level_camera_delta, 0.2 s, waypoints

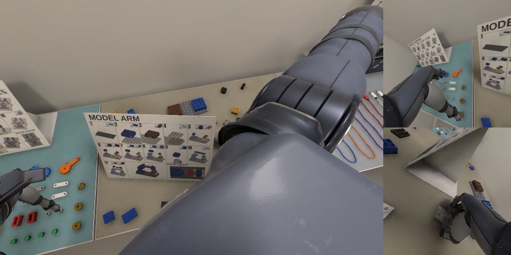R 155 684 275, 0 100 0, -98 0 19, 12, tips 17 28 106, 18 66 107, 6 43 74, -10 40 67, -22 39 60. L -379 437 50, 0 100 0, 72 0 -69, 96, tips 15 12 123, 21 -106 124, 4 -106 125, -13 -107 122, -28 -104 102. Base. Head -46 62. Camera 686, 0 88 47, 100 0 0

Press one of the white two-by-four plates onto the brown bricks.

R500502500t500500500i500500500m500500499r500500500l500500500 L500500500 B500500500
